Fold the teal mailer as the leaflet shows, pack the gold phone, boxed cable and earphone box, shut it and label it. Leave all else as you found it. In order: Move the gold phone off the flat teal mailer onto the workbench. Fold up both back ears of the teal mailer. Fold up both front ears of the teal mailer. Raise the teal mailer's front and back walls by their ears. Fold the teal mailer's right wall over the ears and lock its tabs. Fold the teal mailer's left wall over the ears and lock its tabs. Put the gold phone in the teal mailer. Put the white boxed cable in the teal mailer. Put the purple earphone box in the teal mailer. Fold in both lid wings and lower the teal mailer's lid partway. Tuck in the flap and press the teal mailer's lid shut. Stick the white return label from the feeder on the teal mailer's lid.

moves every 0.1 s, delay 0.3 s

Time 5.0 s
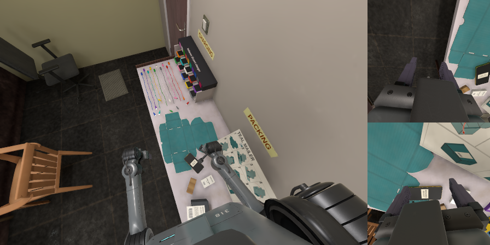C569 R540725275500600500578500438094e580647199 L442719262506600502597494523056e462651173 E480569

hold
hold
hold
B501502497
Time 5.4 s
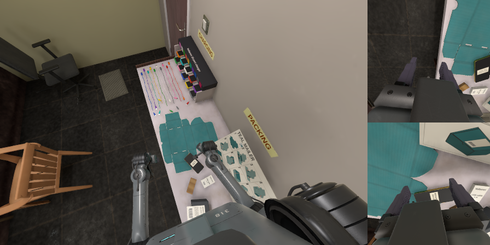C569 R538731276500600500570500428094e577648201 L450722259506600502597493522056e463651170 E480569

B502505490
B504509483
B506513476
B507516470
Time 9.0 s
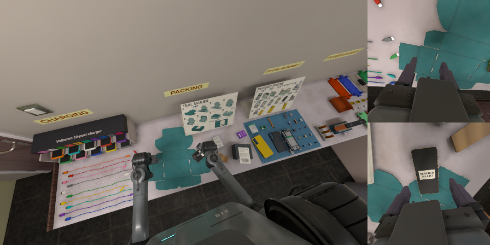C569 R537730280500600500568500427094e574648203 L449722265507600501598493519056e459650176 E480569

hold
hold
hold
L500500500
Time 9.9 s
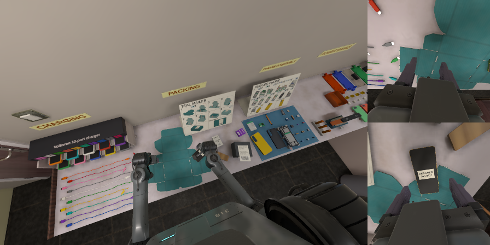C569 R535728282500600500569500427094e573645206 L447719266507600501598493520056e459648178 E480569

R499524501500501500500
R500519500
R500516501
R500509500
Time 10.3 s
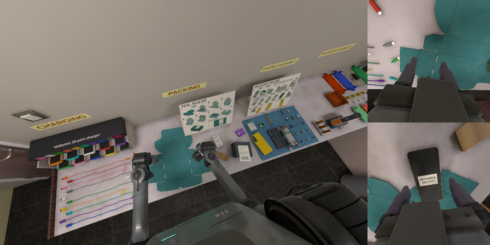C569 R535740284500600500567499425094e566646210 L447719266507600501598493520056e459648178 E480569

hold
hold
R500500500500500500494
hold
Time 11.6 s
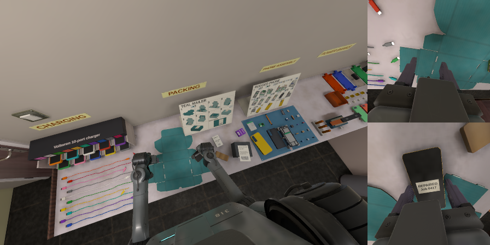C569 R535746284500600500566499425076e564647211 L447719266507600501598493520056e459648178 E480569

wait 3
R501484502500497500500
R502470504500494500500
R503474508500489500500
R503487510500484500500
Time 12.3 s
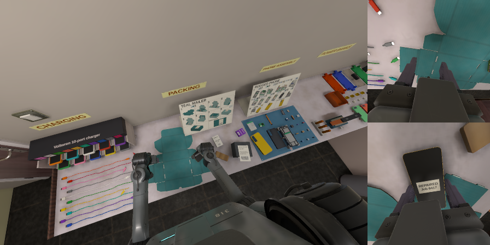C569 R535745284500600499567499426071e565647211 L447719266507600501598493520056e459648178 E480569

R503495512500481501500
R504499512500481500500
R504500511500482500500
R504500511500482500500
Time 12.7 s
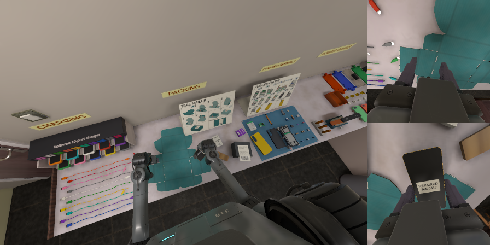C569 R536736288500600500580500440071e570647212 L447719266507600501598493520056e459648178 E480569

R504500512500482500500
R504500512500481500500
R504500512500481500500
R504499512500482500500
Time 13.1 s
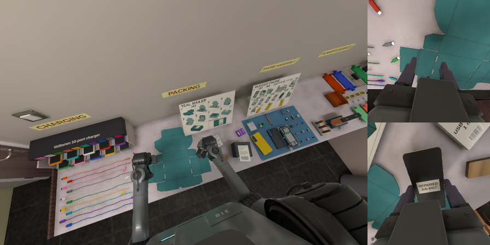C569 R538736293500600500594500465071e572648216 L447719266507600501598493520056e459648178 E480569

R504499512500482500500
R503500511500482501500
R504502511500482501500
R504505511500483500500
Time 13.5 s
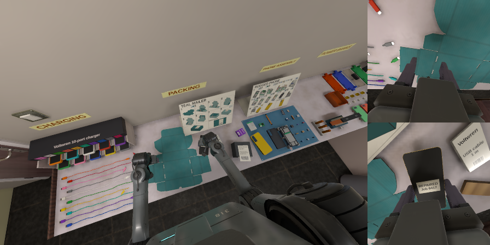C569 R539736298500600500600500494071e574648221 L447719266507600501598493520056e459648178 E480569

R503511509500488500500
R501516505500493500500
R500519502501496500500
R501518500501498500513
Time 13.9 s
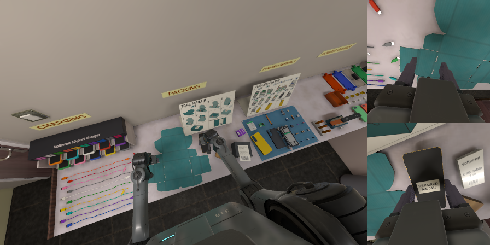C569 R541738303500600500598500520071e575649227 L447719266507600501598493520056e459648178 E480569

R501511500500500500500
hold
hold
hold
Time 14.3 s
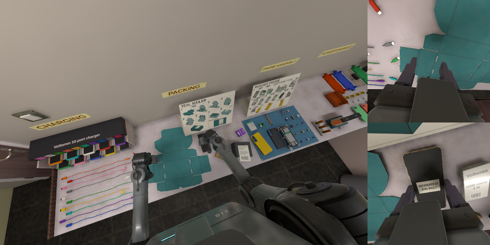C569 R542746303500600500597500525072e575649231 L447719266507600501598493520056e459648178 E480569

hold
hold
R499482499 L500511503
R498466498500500500494 L501521505500501500500
R495472495500501500500 L501524506
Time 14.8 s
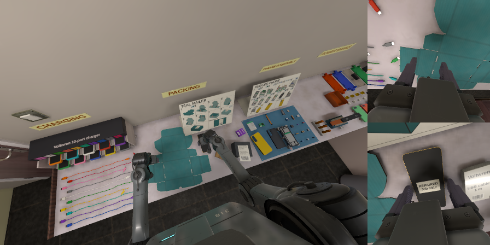C569 R541746303500600500597500525084e575649231 L447719266507600501598493520056e459648178 E480569

R492486491 L500524507500502500500
R484496484499502502500 L500525506
R476502477499503503500 L501524506
R469505471500504503494 L500522504500501500500
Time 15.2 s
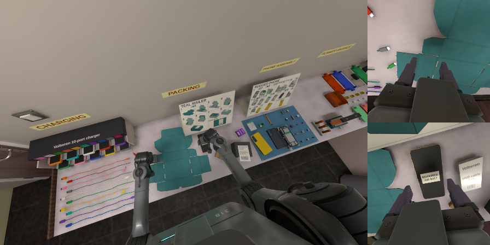C569 R539735301500600500597500524084e575648225 L447730269507600501598493518056e457649183 E480569

R468507469500504503500 L500519503
R472510472499503503494e500499493 L500517501
R478513478499502502500e499500498 L500515501
R488515489500501501494 L500512501
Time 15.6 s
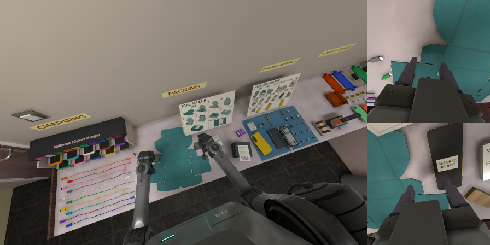C569 R527737290495600500598505519072e574648219 L448740271507600501598493517056e455649188 E480569

R495516496 L500509500
R500515500500500500495 L500507500
R501512500 L500506500
R500507500
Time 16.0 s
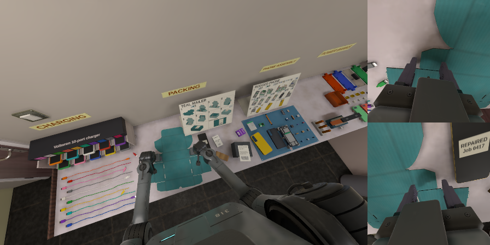C569 R520743283493600499598507517060e573648219 L448745271507600501598493517056e455649191 E480569

hold
hold
R496501501 L504501501
R492501501 L508501502
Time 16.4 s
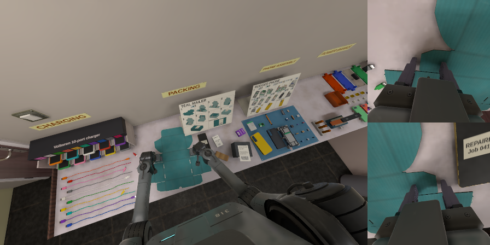C569 R520747283494600499598506517055e572648221 L448747271507600501598493517056e454649192 E480569

R490501501 L509501503
R492500500500499500500 L508500502500500500500
R494498499501499494500 L507498502499500507500
R493494499502500489500 L507495502498501512500
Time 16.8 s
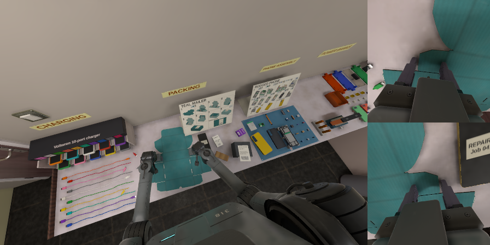C569 R518747284494600499598506516056e571649222 L449747272506600501598494517057e455649192 E480569

R491488499501500495500 L508488502499501505500
R490483498499499505500 L510482502501501495500
R488480497499499509500 L513481501502500491500
R488482497499500507500 L513483501502500492500
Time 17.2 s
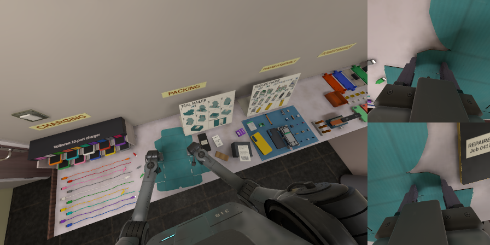C569 R517744284506600501599494516057e573649227 L450744272494600499598506517058e450649192 E480569

R496491498499500505500 L505492499501501495500
R506501500499500505500 L495502498500501496500
R511511501 L490512497500500497500
R511517502 L489517498
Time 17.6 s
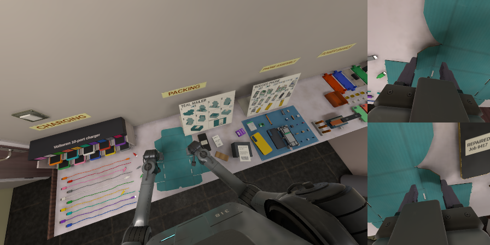C569 R515737283498600499599502516056e573648221 L453737273503600501599497517057e455649188 E480569

R505518502 L494518500
R499516501 L500516501
R496509499 L504509501
R494502498 L506502501
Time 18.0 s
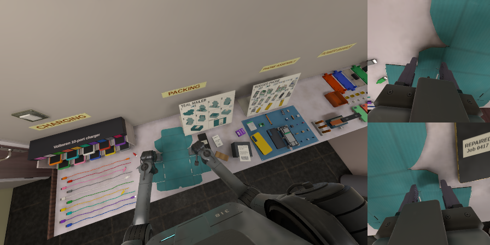C569 R519744284495600499599505516055e571648220 L449744272505600501598495517056e455649191 E480569

R494493499 L506493501
R493486499 L507486501
R491483498 L510484501
R488484498 L512485502
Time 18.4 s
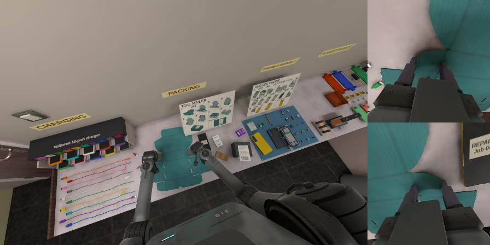C569 R517745283495600499599505516056e571649221 L450745272505600501598495517057e455649191 E480569

R484484497500499502500 L516485503501500498500
R479485496500499504500 L520485503501500495500
R475488495499500506500 L525488504501500494500
R474492495498500507500 L526492504501500493500
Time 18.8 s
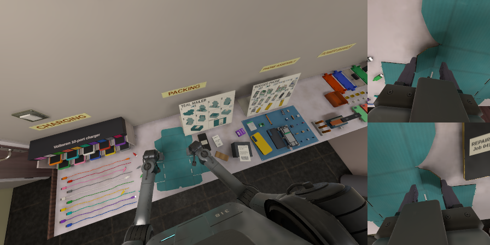C569 R513738283494600499598506517056e571648220 L455738273505600501598494517057e457649189 E480569

R474500495499500507500 L526500505501500493500
R477508496499500507500 L524508504501500494500
R482515497499500505500 L518515503501500495500
R489519498500500503500 L511519502501500497500
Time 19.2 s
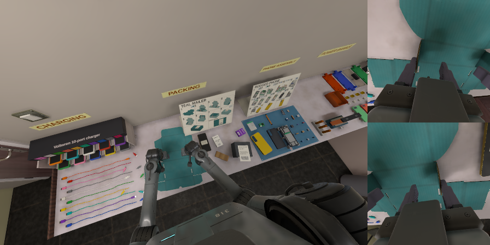C569 R502735281485599497597515517056e564648217 L466735275515599502597484517056e464648189 E480569

R495518499500500502500 L505518501
R498515499 L502515500500500499500
R500509500 L500509499
R501503500
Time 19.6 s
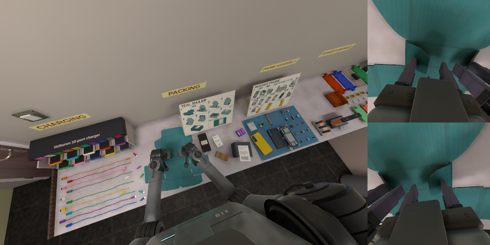C569 R496742280480598497596521517055e559648219 L472742276520598504597480516056e466648193 E480569

hold
hold
R510481502500500498500 L490481498500500502500
R519462503501500496500 L481462496499500504500
R522465500501500496500 L480465493499500504500
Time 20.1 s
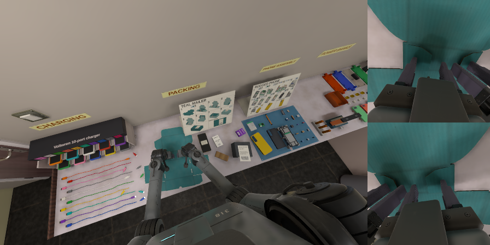C569 R496744280479598496596521517055e559648220 L472744276521598503596479516056e466648194 E480569

R521477497500500496500 L482476490499500504500
R519488489500500497500 L486489483499500503500
R517498479500500498500 L491498475500500502500
R520506466500500498500 L494506462500500502500
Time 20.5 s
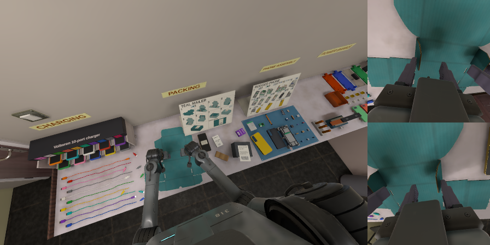C569 R504730280485599497597515517055e567647214 L464730273515599503597485517056e464648186 E480569

R522510459501500498500 L493510453499500502500
R524511455501500498500 L493511449499500502500
R524510455500500498500 L493511450500500502500
R523510455500500498500 L494511450500500502500
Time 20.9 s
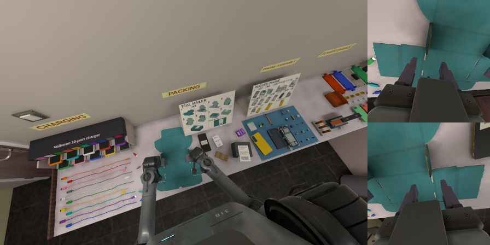C569 R513732266488599498598512517055e577645206 L460732257512599502598488517056e463646172 E480569

R523511456500500498500e530487489 L494511451500500502500
R521512461500500498500e525488492 L494512456500500502500
R518514468501500498500 L495514463
R509516480 L496515478499500501500
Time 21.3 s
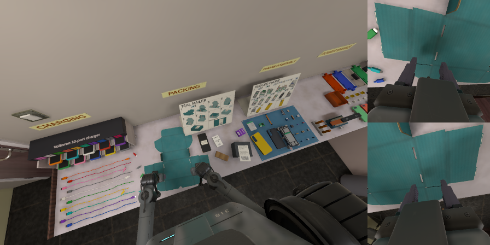C569 R523736246491600498598509517055e591639198 L457736235508600502598491517056e463641154 E480569

R504517492 L499517492
R500516500 L499516500
R500514501 L500514500
R500508500 L500508499
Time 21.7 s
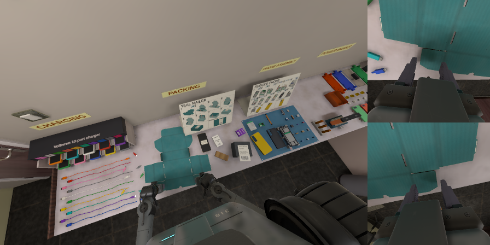C569 R528743237493600499598507517055e595637197 L455743224507600501598493517056e462638149 E480569

hold
R500502500
hold
R499502500 L501502501
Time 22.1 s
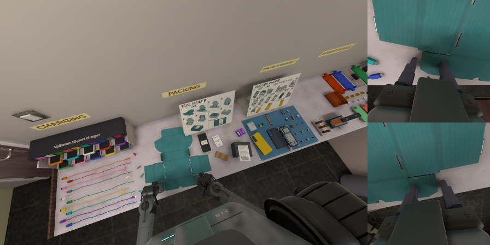C569 R528747237493600499598507517055e593638198 L455747224506600501598494517056e461639151 E480569

R495501500 L505501502
R491501501 L509501504
R490500501 L510500504
R493500500500500500500 L509500504500501500500
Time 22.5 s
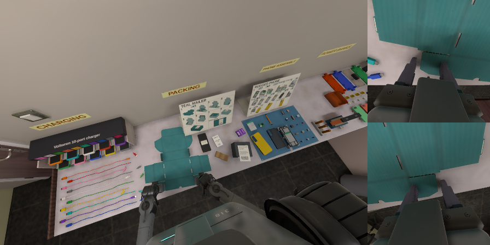C569 R528747237494600499598506517056e593638198 L456747224506600501598494517057e461639151 E480569

R494498500501500493500 L506498504499500507500
R493494499502500488500 L507494503499500511500
R492488498501500496500 L509488503500501504500
R491482498499500506500 L511483502501501495500
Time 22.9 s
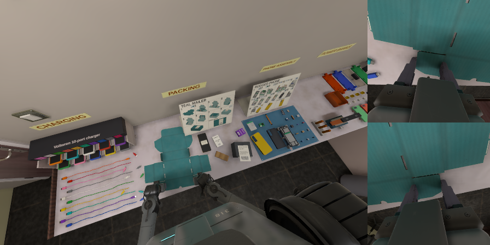C569 R526746237500600500599500517057e590640201 L458746225500600500598500518058e458640151 E480569

R489480497498499508500 L514481501501500492500
R488482497499499507500 L514483502501500492500
R496490498499500506500 L506491500501501494500
R506500500 L496501498501500496500
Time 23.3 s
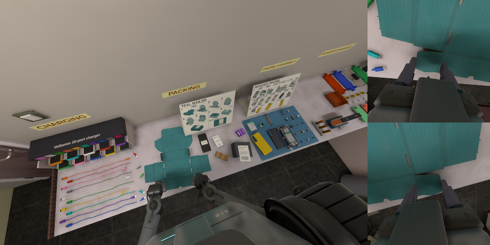C569 R524740237501600500599499517057e592640202 L459740226499600500598501517058e456639149 E480569

R511510501 L490511498501500497500
R511517502500500501500 L490517499
R505519501 L495518500
R500516500 L500516500
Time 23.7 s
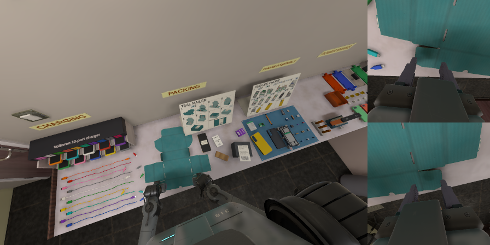C569 R525739237496600499599504517055e594638198 L458740225505600501598495517056e461638148 E480569

R496509500 L503509501
R494502499 L505502501
R494493499 L506493501
R493486498 L507486501
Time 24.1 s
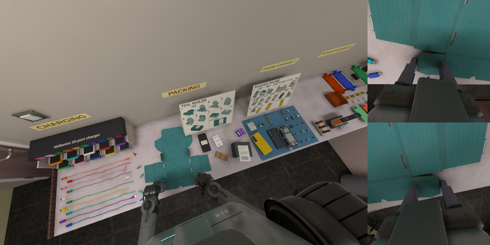C569 R526746237495600499598505517055e591639198 L458746225505600501598495517056e462639151 E480569

R490484498 L510484501
R488484497 L512484502500500499500
R483484497499500503500 L517484503500500497500
R479485496499500505500 L521485504501500496500
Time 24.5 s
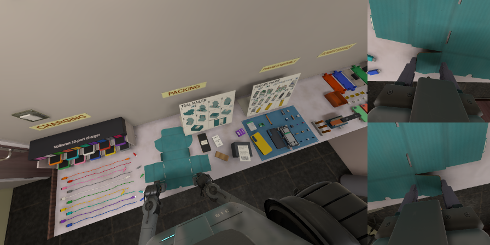C569 R524741237496600499599504517056e592639198 L460741226505600501598495517057e461638149 E480569

R475488495499500506500 L525488504501500494500
R474492495499500507500 L527493504501500493500
R474500495499500507500 L526501505502500493500
R477508496499500507500 L524508504502500493500
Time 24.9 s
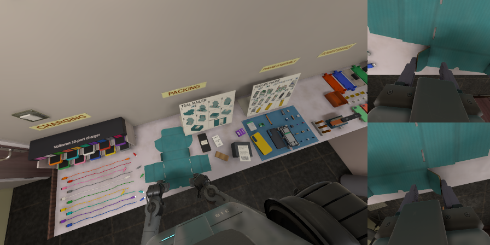C569 R515735235490600498598510516056e590639197 L468735227510599502598490517056e465637147 E480569

R482515497499500505500 L518514503501500495500
R489518497499500503500 L511519502500500497500
R494518499 L505518501
R499515500 L502515500
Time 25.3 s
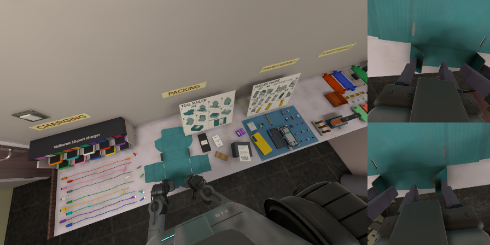C569 R505738233481598497597519516055e583639195 L479738229519598504597480516056e472636150 E480569

R500508500 L500509500
R500503500
L499501500
hold
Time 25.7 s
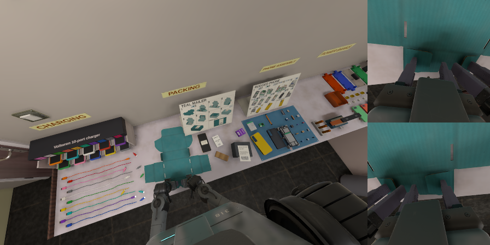C569 R504744233480598496597521516055e579641196 L480744229520598503596479517056e472638153 E480569

R502498500 L498498500
R509482501500500499500 L490482498500500502500
R518467503501500496500 L482465497500500504500
R523473504502500493500 L477463495499500507500
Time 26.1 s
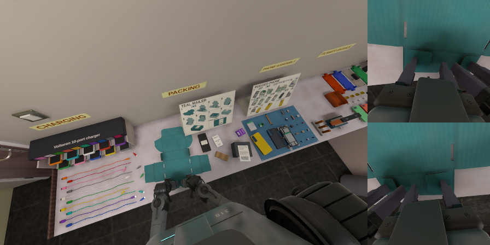C569 R504744233480598496597520516055e580640196 L480744229520598503596479517056e472638153 E480569

R525487505503500491500e524501517 L474471499498500509500
R516497502508501495500e522503521 L479483514496500506500
R508502499514501500500e518501516 L487493532494501502500
R505503498518501502500e511499510 L490498540493501499500
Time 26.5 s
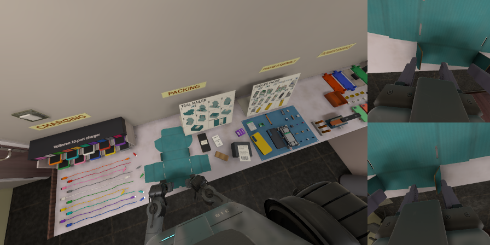C569 R513733235489599499598511517055e590639198 L470729228511599502598489517056e464636145 E480569

R504502497518502503500e505499503 L489499540493500499500
R504502497518502503500 L490499539493500499500
R504502497518501502500 L489499538494501499500
R503502497518501502500 L489498539494501499500
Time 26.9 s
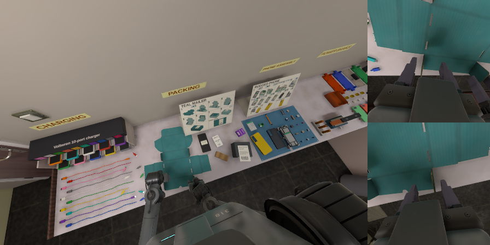C569 R516734234488596523598509517055e596639202 L465728244510599492598492517056e461644162 E480569

R503501496518502503500 L489498539493500500500
R504501496518502503500 L490499540494500500500
R503501496518501503500 L490501539494501499500
R503500496518501503500 L490503538493501499500
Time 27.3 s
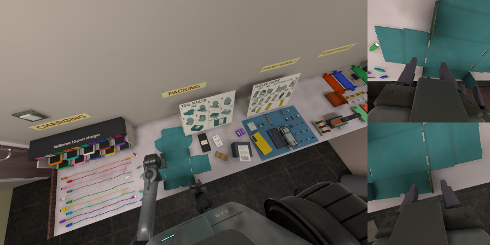C569 R518735233485586549598508517055e593638198 L460727261511598482598492517056e460648184 E480569

R503500496517501503500 L491505536494500499500
R502500498510501502500 L495503522496500500500
L498501506
hold
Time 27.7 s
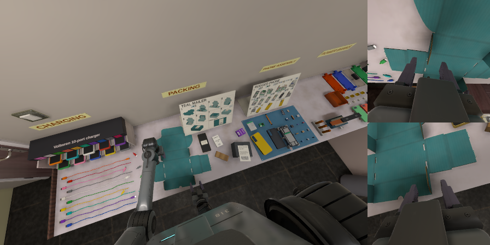C569 R519735231483569571598507517055e585638193 L456728278512595473598493517056e457647207 E480569

R500500499 L500500499501500500500
hold
hold
R498506508500500499474 L501513500493501500474
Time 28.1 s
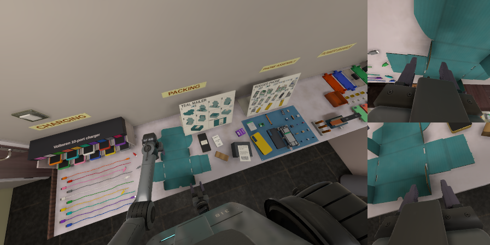C569 R519735230483567572598507517055e584638193 L456728279511595471598493517056e456646210 E480569

R496512515 L503525499486501499500
R496511516 L503522499486501499500
R497508509 L502515496489501499500
R498506504 L502514492491500499500
